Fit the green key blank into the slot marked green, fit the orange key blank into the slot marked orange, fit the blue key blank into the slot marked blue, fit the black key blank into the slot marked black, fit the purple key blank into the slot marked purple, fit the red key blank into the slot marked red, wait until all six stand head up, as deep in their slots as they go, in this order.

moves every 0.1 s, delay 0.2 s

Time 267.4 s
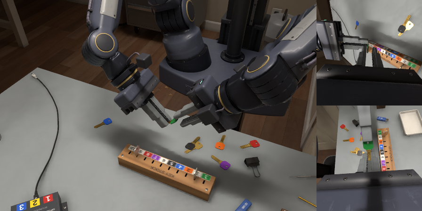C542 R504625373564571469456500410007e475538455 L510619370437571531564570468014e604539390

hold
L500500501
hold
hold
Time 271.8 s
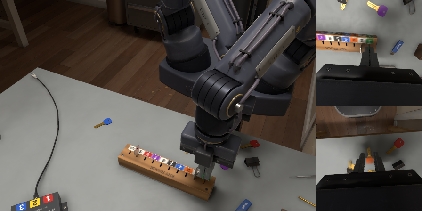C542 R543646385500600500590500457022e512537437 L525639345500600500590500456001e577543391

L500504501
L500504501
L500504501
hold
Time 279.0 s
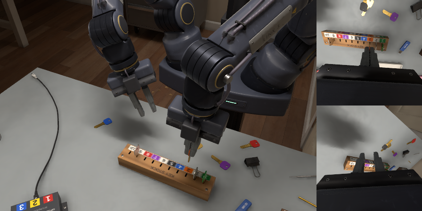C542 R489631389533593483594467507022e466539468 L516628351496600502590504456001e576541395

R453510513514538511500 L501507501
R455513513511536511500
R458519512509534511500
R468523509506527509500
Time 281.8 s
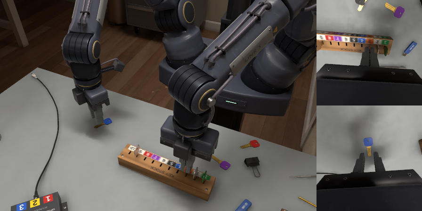C542 R454646399501600500559500419022e468540460 L515639350500600500590500456001e571545392

L501505501
L501504501
L501503500
hold
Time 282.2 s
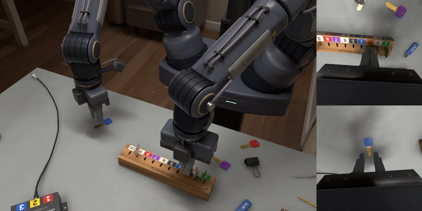C542 R454646399501600500559500419022e468540460 L515641350500600500590500456001e570546392

hold
R501507500 L501501500500500500514
R501514500 L501500500500500500513
R500515500
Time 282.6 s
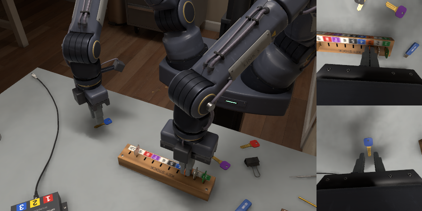C542 R454646399500600500559500419022e467540459 L515641350500600500590500456001e570546392

R500511501500500501478
R501506501
L501498501
hold
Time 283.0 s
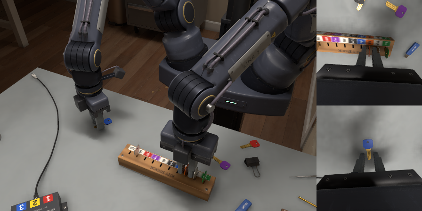C542 R454652398500600500559500419022e466542456 L515642350500600500590500456014e570546392

hold
hold
R500501501
hold
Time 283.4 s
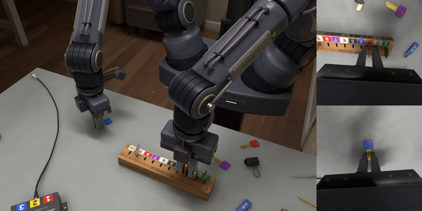C542 R454653398500600500559500419008e466542456 L515642350500600500590500456014e570546392

hold
R500489501 L501489501
R501477501500501499500 L500477502500500501500
R508465497498507495500 L494468510502500506500
R516461493496514490500 L487468519506500512500
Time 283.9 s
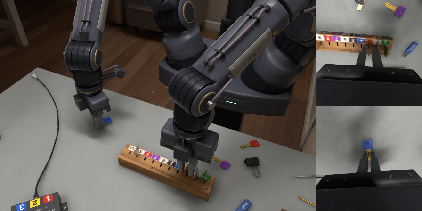C542 R454650399500600500559500419007e467541457 L515639350500600500590500456014e571546392

R522467489495521485500 L480474527509500518500
R526479487496526481500 L476481532511500522500
R528486486497528479500 L474485534512500524500
R528487486499527478500 L474485533512500524500
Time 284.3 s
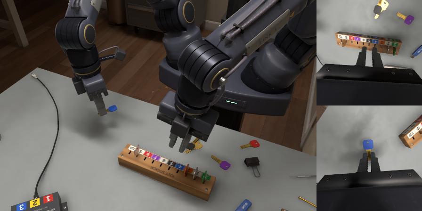C542 R460637396513599494542489410007e469537464 L509628357484598508588518456014e579540394

R528487487500525477500 L476485532511500523500
R528486486502525476500 L477484531510500522500
R527486487504524476500 L483487524508500518500
R526487487505523476500 L488491517506500513500
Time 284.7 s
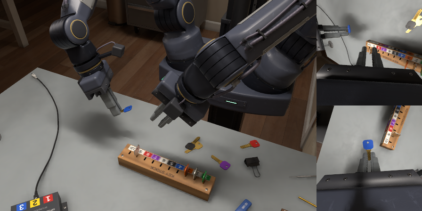C542 R472631389539590481497481402007e467538465 L498621371452584524576554463014e589539392

R521489490505517480500 L495496508
R516492493504512485500 L499499503501500502500
R508495497502506492500
R503498500 L501500501
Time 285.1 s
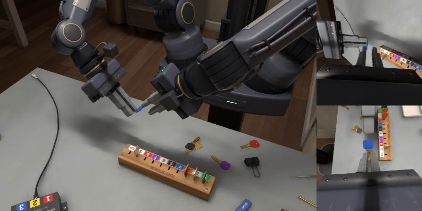C542 R482626384560575471461495408007e465540465 L492617379437571530564570468014e594540389

hold
R501500501500500500500
L500500501
L496503503
L492505505
